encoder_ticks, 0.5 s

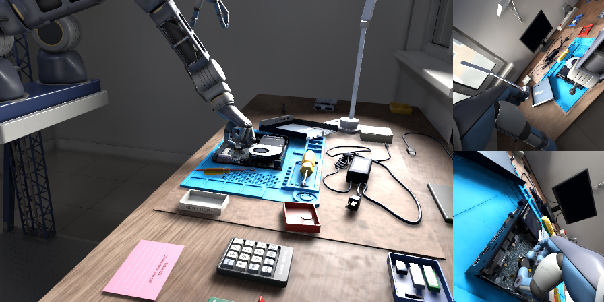R joints -28 61 -2 83 105 -32 -79, 797 58 14, -1 -21 -98, 97 -22 4, 10, tips 13 23 90, 15 54 91, 6 38 53, -8 36 47. L joints 17 5 -6 116 32 27 -47, 642 261 327, 0 0 -100, -100 0 0, 81, tips 13 10 103, 18 -89 104, 3 -89 105, -11 -90 102. Torso joints 506. Camera 1026 -882 362, -25 90 -35, 96 28 2
1732,2745,2024,2995,3247,1688,1148,10,13,23,90,15,54,91,6,38,53,-8,36,47,2240,2108,1980,3370,2408,2359,1513,81,13,10,103,18,-89,104,3,-89,105,-11,-90,102,506

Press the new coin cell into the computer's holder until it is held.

1743,2731,2019,3019,3225,1742,1191,14,14,20,91,14,55,92,6,38,53,-8,36,47,2240,2108,1980,3370,2408,2360,1513,81,13,10,103,18,-89,104,3,-89,105,-11,-90,102,506
